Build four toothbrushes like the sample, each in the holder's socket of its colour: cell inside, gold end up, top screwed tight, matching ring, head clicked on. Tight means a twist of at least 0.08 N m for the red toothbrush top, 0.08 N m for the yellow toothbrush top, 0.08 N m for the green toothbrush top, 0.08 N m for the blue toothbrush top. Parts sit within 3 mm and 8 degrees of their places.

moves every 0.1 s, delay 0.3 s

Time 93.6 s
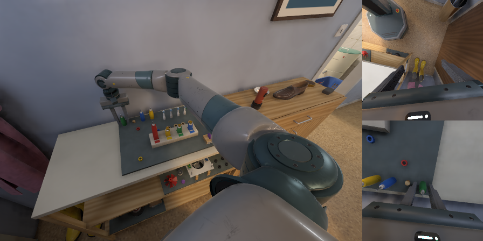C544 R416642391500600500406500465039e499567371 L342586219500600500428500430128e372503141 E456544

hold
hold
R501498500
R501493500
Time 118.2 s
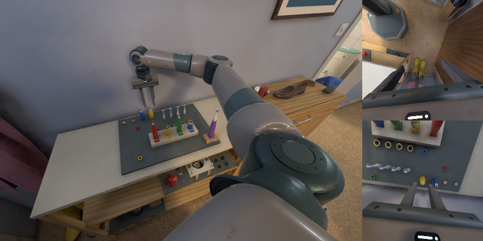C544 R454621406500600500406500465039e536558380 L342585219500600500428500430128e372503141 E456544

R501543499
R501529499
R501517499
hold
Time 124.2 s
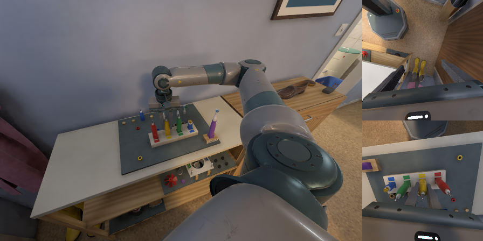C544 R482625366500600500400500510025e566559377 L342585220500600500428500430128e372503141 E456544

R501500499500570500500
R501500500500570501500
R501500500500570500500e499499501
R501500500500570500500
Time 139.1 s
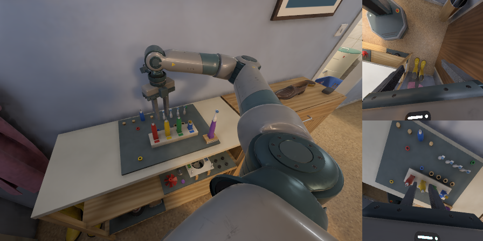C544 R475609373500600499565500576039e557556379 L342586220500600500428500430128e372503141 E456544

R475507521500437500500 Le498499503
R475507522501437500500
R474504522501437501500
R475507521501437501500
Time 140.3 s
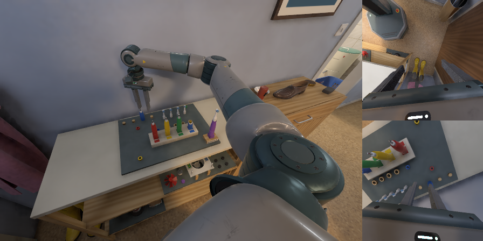C544 R448616395500600500400500504039e530557380 L342585219500600500428500430128e372503141 E456544

R495506505
R499503501501498500500
R501501500
hold
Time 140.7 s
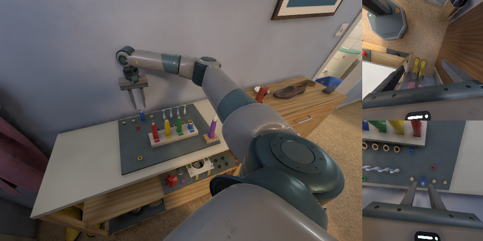C544 R442619401500600500406500466039e524558379 L342585219500600500428500430128e372503141 E456544

hold
R502507500
R502516500
R502533500
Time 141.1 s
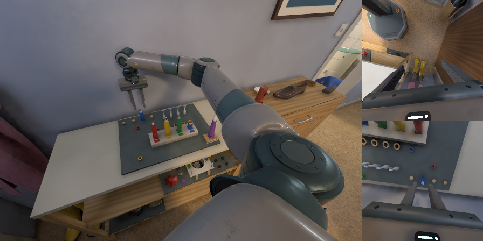C544 R441620401500600500406500465039e524558379 L342585219500600500428500430128e372503141 E456544

R501544500
R501548499
R501542499
R501529499
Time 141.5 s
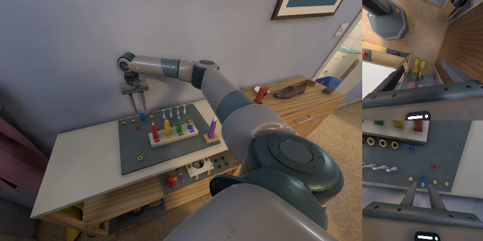C544 R442629401500600500406501465039e524563379 L342585219500600500428500430128e372503141 E456544

R502517499
R501506500
hold
hold
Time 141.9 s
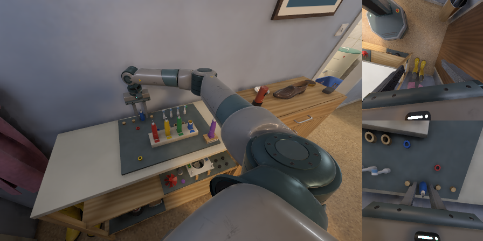C544 R442641401500600500406500465039e524569378 L342585219500600500428500430128e372503141 E456544

R501499499500500500461
hold
hold
hold
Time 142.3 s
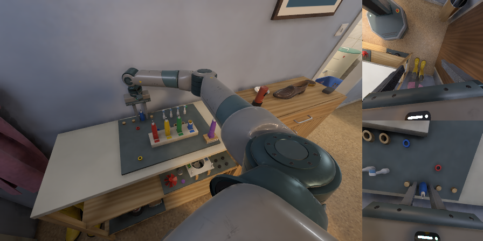C544 R442642401500600500406500465025e524569378 L342585219500600500428500430128e372503141 E456544

R501498500
R501493500
R502485500
R508473498500499501500
R516463494500497501500
R530458490500494500500
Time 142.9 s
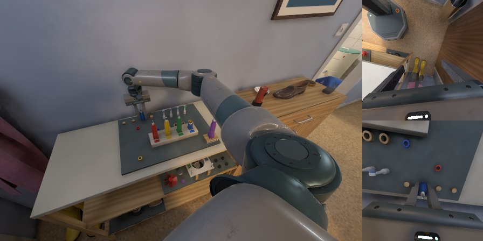C544 R442641401500600500406500465025e524568378 L342585219500600500428500430128e372503141 E456544

R543459486499491500500
R552462483499487499500
R556466481499483499500
R558469480499480499500
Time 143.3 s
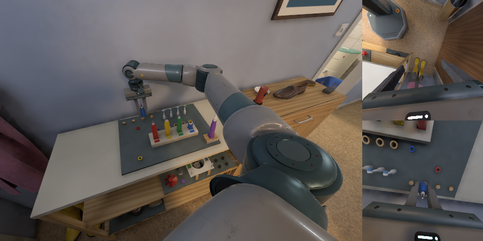C544 R448629399500600501408500461025e534562380 L342585219500600500428500430128e372503141 E456544

R560472480499478499500
R561475479499477499500
R562478479499476499500
R563481479499476499500
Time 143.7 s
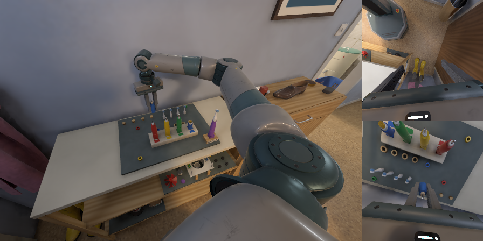C544 R466618393499600501417500444025e553557380 L342585219500600500428500430128e372503141 E456544

R564485478499477499500
R564491478499479500500
R563498478499482500500
R555509481499486500500
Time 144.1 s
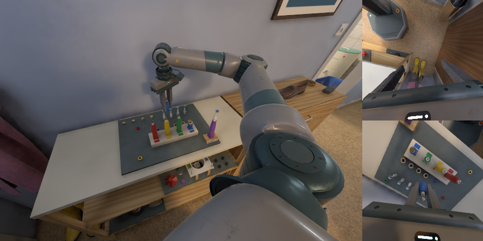C544 R487610386500600501436501423025e574554375 L342585220500600500428500430128e372503141 E456544

R543518485499489499500
R527523490
R514522495
R505516498500499500500
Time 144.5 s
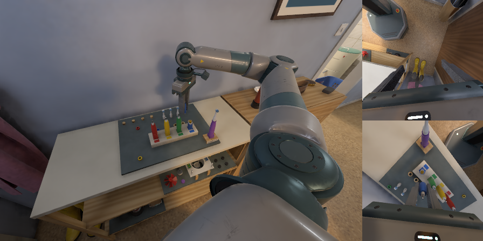C544 R507611379499600501453500412025e592554367 L341585220500600500428500430128e371503141 E456544

R502509499
R501504499
R501502499
hold
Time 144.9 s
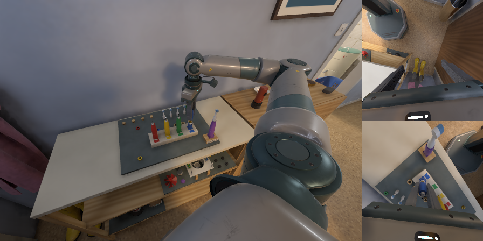C544 R512618378500600500457500410025e596555365 L341585220500600500428500430128e371503141 E456544

R500501499
hold
hold
hold
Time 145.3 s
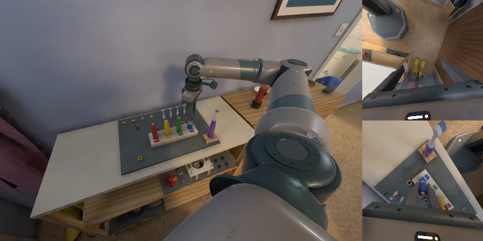C544 R512619378500600500457500410025e596555365 L341585220500600500428500430128e371503141 E456544

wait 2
R501502500
R501506500
R501509500
R501510499
R501508499
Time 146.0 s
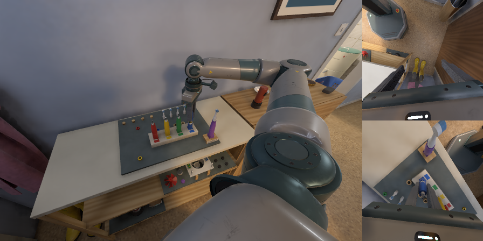C544 R512620378500600500457500410025e596555365 L341585220500600500428500430128e371503141 E456544

R501506499
R500504499
R500504499
R500504499
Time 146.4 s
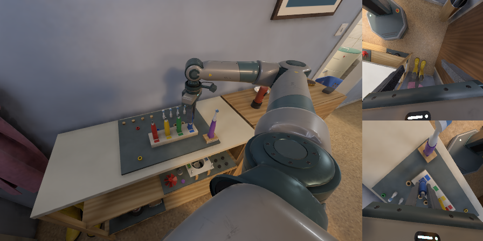C544 R512623378500600500457500410025e596556365 L341585220500600500428500430128e371503141 E456544

R501504499
hold
hold
R501500499500514500500
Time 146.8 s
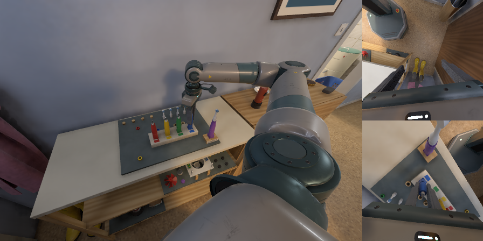C544 R512625378500600500457500410025e596556365 L341585220500600500428500430128e371503141 E456544

R501500499500530500500e499499501
R501500499500548500500
R501500499500560500500
R501500499500567500500
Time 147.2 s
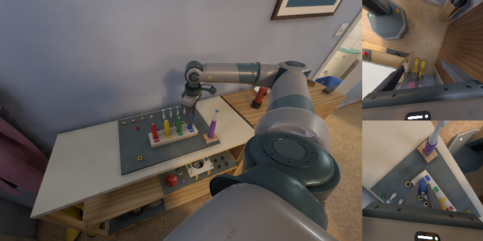C544 R512625378500600500450500413025e596556365 L341585220500600500428500430128e371503141 E456544

R501500499499570500500
R501500499499570500500e497498502
R501500499499570500500
R501500499500570500500
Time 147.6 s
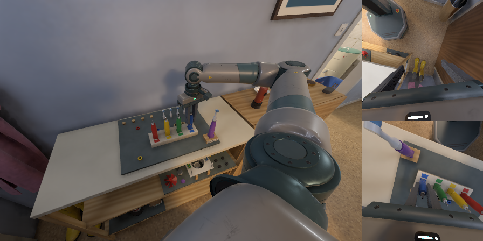C544 R512625378500600501406500466025e596556365 L341585220500600500428500430128e371503141 E456544

R501500499500570500500
R501500499500570500500
R501500499500570500500
R501500499500570500500
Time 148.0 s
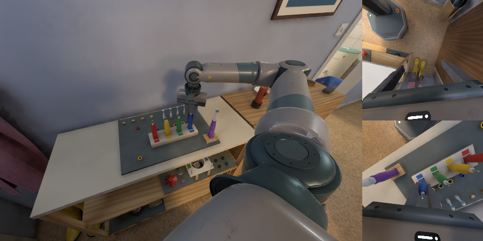C544 R512625378500600500412500547025e596556365 L341585220500600500428500430128e371503141 E456544

R501500499500570500500
R501500499500570501500e498498501
R501500499500570501500
R501500499500570501500
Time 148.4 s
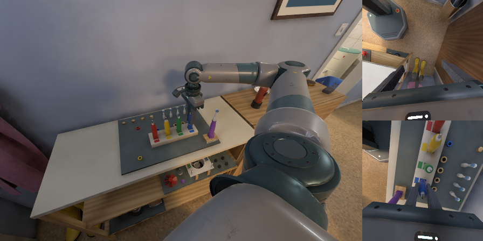C544 R512625378500600500475500597025e596556365 L341585220500600500428500430128e371503141 E456544

R501500499499570500500
R501500499499570500500
R501500499499570500500
R501500499500570500500
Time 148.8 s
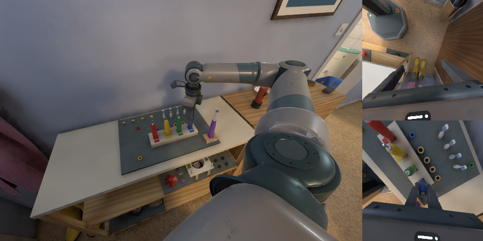C544 R512625378500600501555500584025e596556365 L341585220500600500428500430128e371503141 E456544

R501500499500570500500
R501500499500570500500e499499501
R501500499500570500500
R501500499500570500500
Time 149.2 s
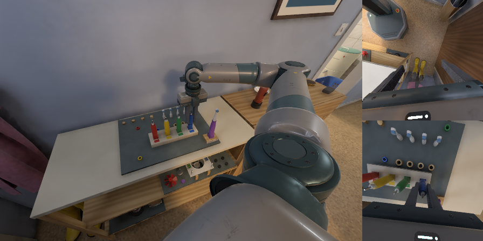C544 R512625378500600500599500516025e596557365 L341585220500600500428500430128e371503141 E456544

R501500499500569500500
R501500500500561500500
R501500500500551500510
R501500500500532500509
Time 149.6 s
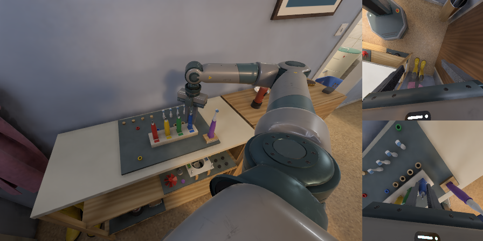C544 R512625378500600500578500438025e596556365 L341585220500600500428500430128e371503141 E456544

R501500500500516500500
R500499499
R500499499500499500500
R500499499500486500500
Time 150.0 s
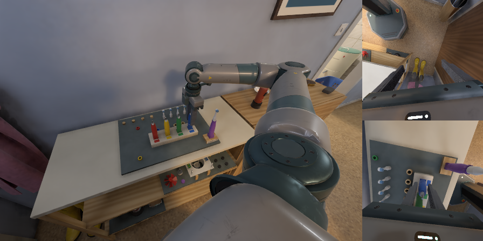C544 R512625378500600500533500406034e596557365 L341585220500600500428500430128e371503141 E456544

R501499499500470500500
R501499499500452500500e499498501
R501499499500440500500
R500499499500433500500
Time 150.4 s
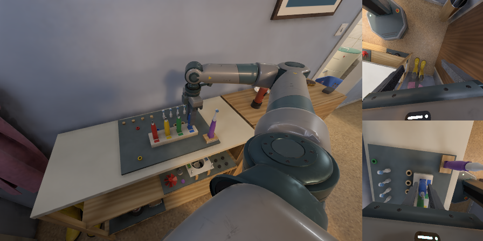C544 R512625378500600500539500408034e596557365 L341585220500600500428500430128e371503141 E456544

R500499499500431500500
R500499499500430500500
R501499500501430500500
R501499500501430500500e499497501
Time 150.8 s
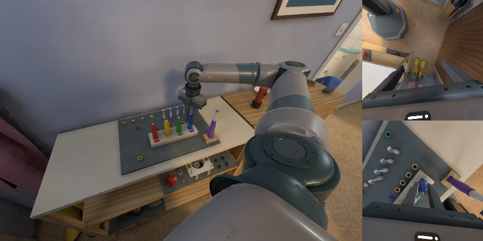C544 R512625378500600500589500455034e596556365 L341585220500600500428500430128e371503141 E456544

R501499499500430500500
R500499499500430500500
R500499499500430500500
R501499500500430500500
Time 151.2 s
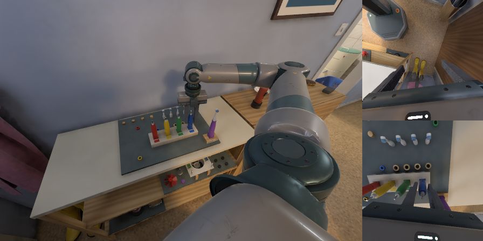C544 R512625378500600500593500536034e596556365 L341585220500600500428500430128e371503141 E456544

R501499499500430500500
R501500499500430500500
R501500499500430500500
R501499500500430500500
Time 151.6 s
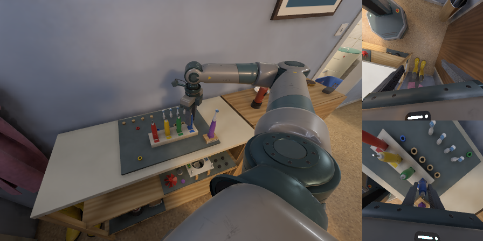C544 R512625378500600500536500593034e596556365 L341585220500600500428500430128e371503141 E456544

R500499500500430500500e500498501
R500499499500430500500
R500499499500430500500
R501499499500430500500
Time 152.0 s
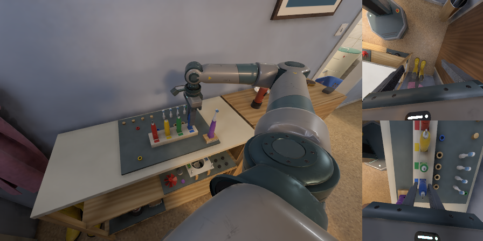C544 R512625378500600500456500590034e596557365 L341585220500600500428500430128e371503141 E456544

R501499499500430500500
R501499499500430500500
R501499499500430500500e499499501
R501500499500430500500
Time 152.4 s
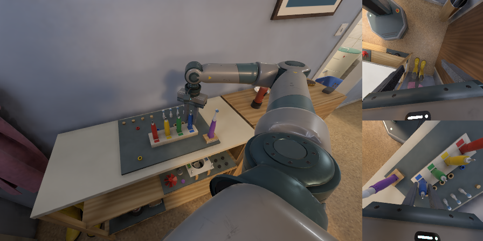C544 R512625378500600500404500527034e596556365 L341585220500600500428500430128e371503141 E456544

R500499500501432500500
R500499500501439500500
R500499499501449500500
R501499499500468500500
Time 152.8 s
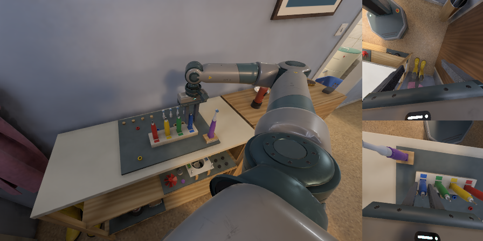C544 R512625378500600500415500447034e596556365 L341585220500600500428500430128e371503141 E456544

R501499499500484500500
hold
R501500499500499500466
hold
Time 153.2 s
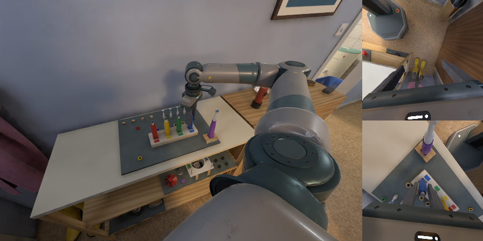C544 R512625378500600500455500411034e596556365 L341585220500600500428500430128e371503141 E456544

hold
hold
hold
hold
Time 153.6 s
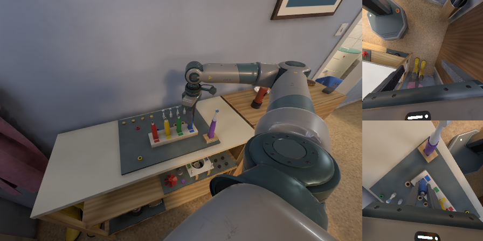C544 R512625378500600500457500410025e596556365 L341585220500600500428500430128e371503141 E456544

R500499499500515500500
R500500499500531500500
R500500499500549500500e498497502
R501500500500560500500
R501500500500566500500
R501500500500569500500
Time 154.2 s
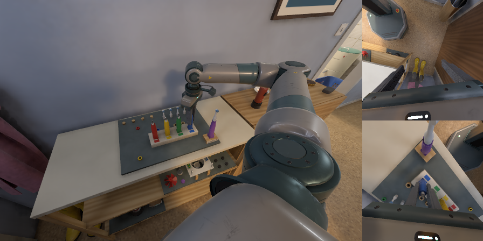C544 R512625378500600500439500421025e596556365 L341585220500600500428500430128e371503141 E456544

R501500500500570500500
R501500500500570500500
R501500500500570500500
R501500499500570500500
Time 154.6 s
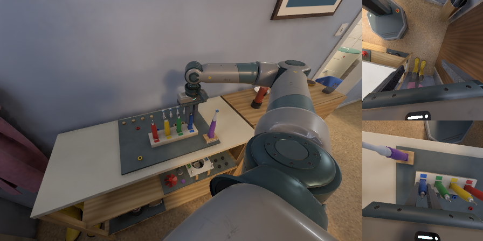C544 R512625378500600500401500486025e596556365 L341585220500600500428500430128e371503141 E456544

R501500499500570500500
R501500499500570500500e500497501
R501499499500570500500
R501499499500570500500
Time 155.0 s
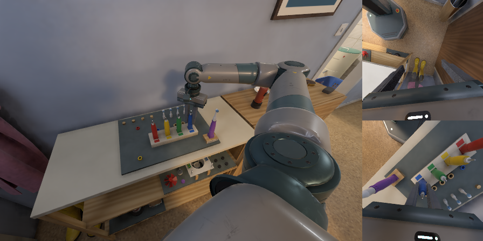C544 R512625378500600500423500564025e596557365 L341585220500600500428500430128e371503141 E456544

R501500499500570500500
R501500499500570500500
R501500499500570500500
R501499499500570500500
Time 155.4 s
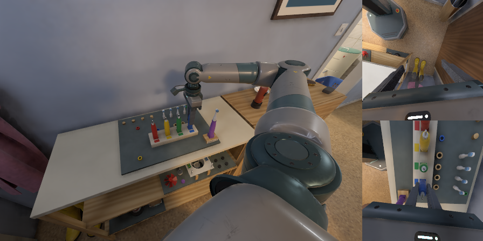C544 R512625378500600500496500600025e596556365 L341585220500600500428500430128e371503141 E456544

R501499499500570500500
R501499499500570500500
R501500499500570500500
R501499499500570500500e499499501
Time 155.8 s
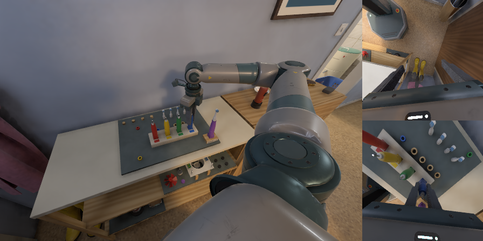C544 R512625378500600500571500571025e596556365 L341585220500600500428500430128e371503141 E456544

R501499499500570500500
R501499499499570500500
R501500499499570500500
R501499499499569500500
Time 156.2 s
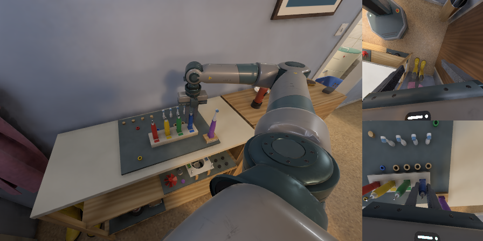C544 R512626378500600500600500495025e596556364 L341585220500600500428500430128e371503141 E456544

R501499499500562500500
R501499499500551500510
R500499499500532500509e497498502
hold
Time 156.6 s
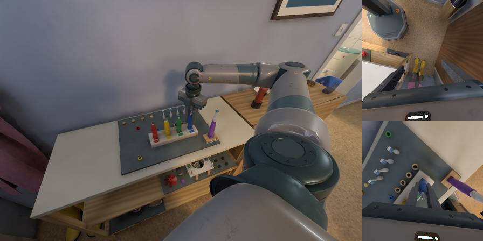C544 R512626378499600500564500423025e596557364 L341585220500600500428500430128e371503141 E456544

hold
R501500499500499500500
R501500499500487500500
R501499499500473500500
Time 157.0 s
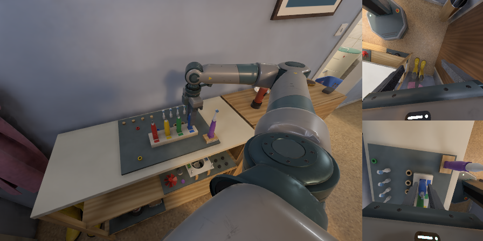C544 R512626378500600500532500405034e596556365 L341585220500600500428500430128e371503141 E456544

R501499500500457500500
R501499500500447500500
R501499499500440500500
R500499499500438500500
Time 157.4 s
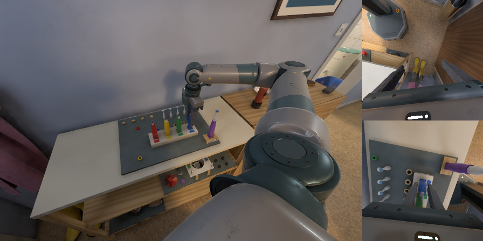C544 R512626378500600500549500413034e596556365 L341585220500600500428500430128e371503141 E456544

R500499499501437500500
R500499499501437500500
R501499499500437500500e500498501
R501499499500437500500
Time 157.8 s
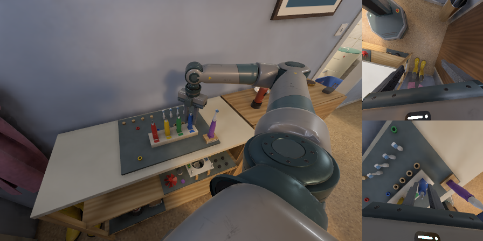C544 R512626378500600500594500465034e596557365 L341585220500600500428500430128e371503141 E456544

R501499500500437500500
R501499499500438500500
R501499499500445500500
R500500499500455500500
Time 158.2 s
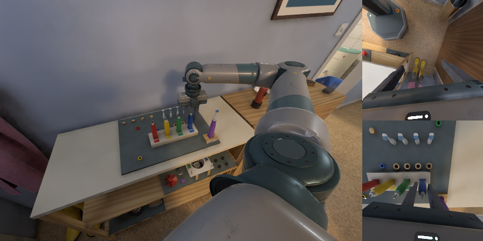C544 R512625378500600500592500538034e596556365 L341585220500600500428500430128e371503141 E456544

R500500499500472500500
R500500500500486500500
R501499500
R501499499500499500466
